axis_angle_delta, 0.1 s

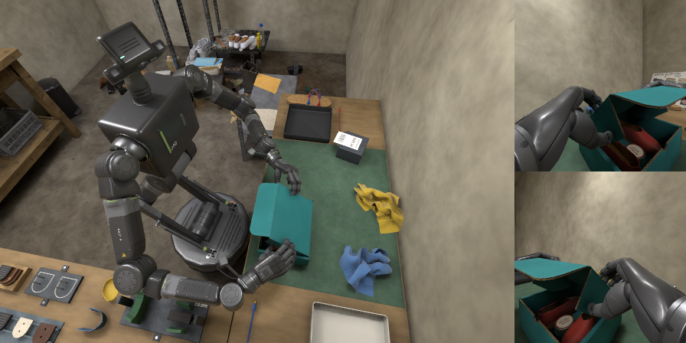R 527 -212 140, 10 84 -53, 73 30 62, 50, tips 15 14 125, 21 79 125, 4 80 125, -12 79 122, -28 81 109. L 495 -5 139, 35 -77 -54, -79 7 -62, 49, tips 16 -15 124, 24 -79 125, 6 -79 125, -10 -40 66, -22 -39 60. Base. Camera 596 -494 981, -24 53 -81, 94 34 -5

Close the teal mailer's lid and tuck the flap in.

right position: -0.7 -0.7 -1.6; rotation: 0.22 -0.98 0.02 2.3; gripper: 4.6; thumb: 0.1 0.2 -0.1; index: 0.0 -0.1 0.0; middle: 0.0 -0.1 0.0; ring: 0.0 0.0 0.0; little: 0.0 0.0 0.0
left position: -0.9 0.5 -1.7; rotation: 0.10 -0.99 -0.01 2.4; gripper: 4.7; thumb: 0.1 -0.1 0.0; index: 0.0 0.2 0.0; middle: 0.0 0.1 0.0; ring: 0.0 0.0 0.0; little: 0.0 0.0 -0.1
base: 0.0 0.0 0.0
